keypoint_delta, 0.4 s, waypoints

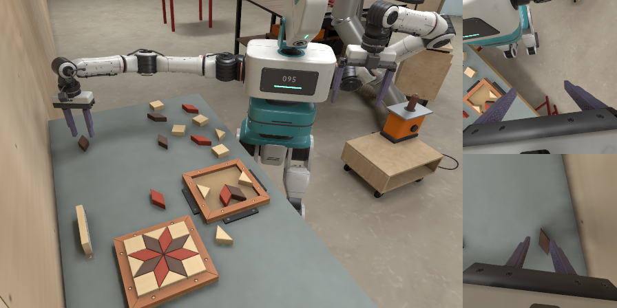R -531 725 1022, 1 100 -1, -100 1 0, 52. L 414 485 916, 0 100 0, 100 0 -9, 128. Base. Camera 1657, 3 62 79, 100 -4 0

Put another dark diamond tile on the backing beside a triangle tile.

R485512504497501503497499502 L500500500500500500500500500 B500500500
